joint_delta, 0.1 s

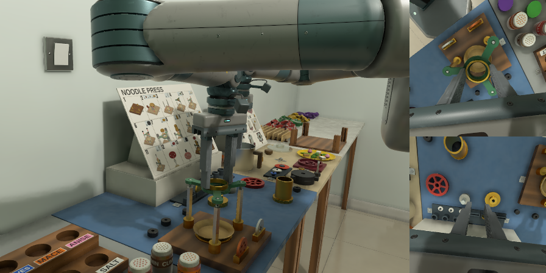R joints 77 42 -82 116 80 -93 76, 536 -188 182, 0 0 -100, 4 100 0, 30. L joints 86 31 -99 124 -99 83 -113, 467 98 165, 0 0 -100, 45 89 0, 57. Torso joints 788. Base. Camera 151 808 449, 44 -87 -22, -89 -46 5

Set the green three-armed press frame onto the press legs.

R497500498499497502499500 L489499491495484493499482 T503 B500500500
